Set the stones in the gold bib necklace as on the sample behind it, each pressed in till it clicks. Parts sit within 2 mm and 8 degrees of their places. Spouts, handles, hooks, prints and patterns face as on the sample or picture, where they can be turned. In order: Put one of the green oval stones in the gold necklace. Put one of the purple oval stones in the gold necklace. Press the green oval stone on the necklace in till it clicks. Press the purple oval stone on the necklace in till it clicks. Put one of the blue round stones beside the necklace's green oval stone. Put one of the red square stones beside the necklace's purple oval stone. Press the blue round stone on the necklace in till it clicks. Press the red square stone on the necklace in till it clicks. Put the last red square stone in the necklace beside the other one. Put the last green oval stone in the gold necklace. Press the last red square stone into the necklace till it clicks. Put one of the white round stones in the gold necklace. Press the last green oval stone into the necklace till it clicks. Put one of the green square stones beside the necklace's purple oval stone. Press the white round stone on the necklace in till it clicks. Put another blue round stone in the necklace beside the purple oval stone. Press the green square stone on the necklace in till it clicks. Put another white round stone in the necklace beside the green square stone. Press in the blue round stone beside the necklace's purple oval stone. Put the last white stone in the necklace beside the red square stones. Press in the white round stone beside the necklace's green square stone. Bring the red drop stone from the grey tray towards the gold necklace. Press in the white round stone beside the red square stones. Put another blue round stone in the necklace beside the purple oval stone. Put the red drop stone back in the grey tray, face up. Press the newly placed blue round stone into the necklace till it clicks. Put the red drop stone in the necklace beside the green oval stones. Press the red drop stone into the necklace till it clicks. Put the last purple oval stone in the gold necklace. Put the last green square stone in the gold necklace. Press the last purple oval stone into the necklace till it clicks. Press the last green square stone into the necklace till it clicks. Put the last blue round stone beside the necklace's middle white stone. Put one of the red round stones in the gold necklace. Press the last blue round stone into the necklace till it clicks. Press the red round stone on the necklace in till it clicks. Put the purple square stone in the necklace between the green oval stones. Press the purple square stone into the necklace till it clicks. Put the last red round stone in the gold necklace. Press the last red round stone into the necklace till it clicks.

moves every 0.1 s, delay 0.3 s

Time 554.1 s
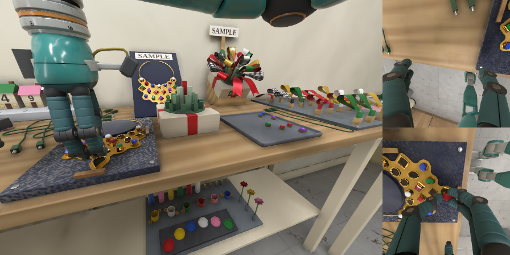C523 R460528296500600500538500407009t500485646i512511647m488511647e533472310 L417514280475597492592526529126t500575645i512426647m488426647e378441237 E484523

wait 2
R500503501500501500500
R499506501500502500500
R499507501
R500505501
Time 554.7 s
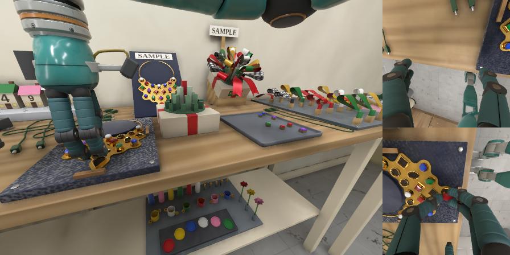C523 R460528296500600500537500407009t500485646i512511647m488511647e534473310 L417514280475597492592526529126t500575645i512426647m488426647e378441237 E484523

R500504500
hold
hold
Ri500497499m500497499
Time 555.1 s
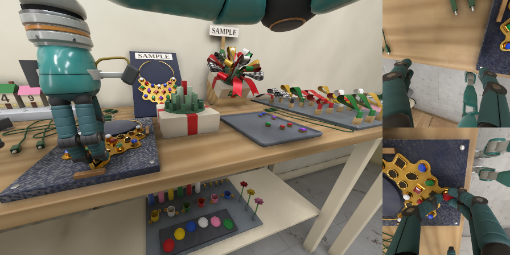C523 R460530296500600500536500407009t500485646i512511647m488511647e534474309 L417514280475597492592526529126t500575645i512426647m488426647e378441237 E484523

Rt500502499i500500499m500500499
Rt500500499i500503499m500503499
Rt500499499i500504499m500504499
Ri500503500
Rt500499500m500503500
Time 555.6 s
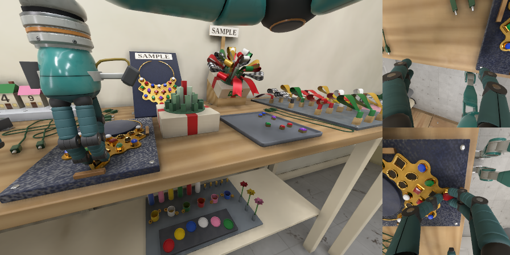C523 R459531296500600500536500407009t500485646i512511647m488511647e533474309 L417514280475597492592526529126t500575645i512426647m488426647e378441237 E484523

R501497501i500501500 L503500501
R504490502i500501500 L509500503
R514485509500501500500 L519500507
R528486519500503500500 L530500510
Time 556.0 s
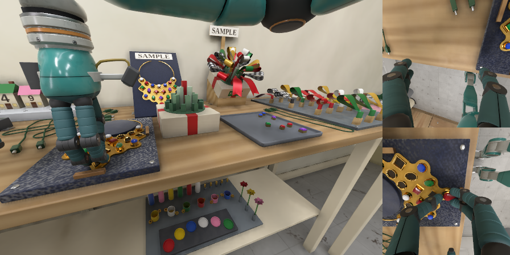C523 R459531296500600500536500407014t500484645i512515646m488515646e533474309 L417514280475597492592526529126t500575645i512426647m488426647e378441237 E484523

R539489527500503500500 L537501512e523498531
R544491530500503500500m500499500 L538502513e524498530
R545491529500504499500 L534504511e523502527
R544490529500504499500 L527506508500500499500e519504521
